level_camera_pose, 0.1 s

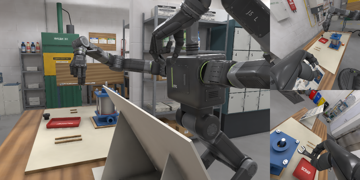R -266 118 945, -6 100 -2, 21 -1 -98, 10, tips 15 34 124, 24 58 125, 6 59 125, -10 43 55, -22 42 50. L 95 0 565, 9 93 36, 97 0 -24, 14, tips 15 -32 125, 24 -62 125, 6 -61 125, -10 -40 66, -21 -39 59. Base. Camera 343, 0 16 99, 100 -1 0
R434529486494600498521499402010t500500500i500500500m500500500r500500500l500500500 L524500391509593536597500476014t500500500i500500500m500500500r500500500l500500500 B500500500

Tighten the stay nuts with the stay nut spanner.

R437529480495600496538498408000t500509497i500496499m500495498l501499500 L524500391509593537597500476015
